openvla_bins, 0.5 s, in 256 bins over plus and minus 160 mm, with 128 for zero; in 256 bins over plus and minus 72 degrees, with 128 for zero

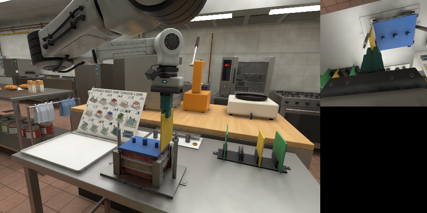R 20 24 553, -2 97 22, -92 -11 38, 4. Base. Camera 400, 3 -97 -22

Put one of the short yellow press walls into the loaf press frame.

127 140 129 128 128 128 0 128 128 128
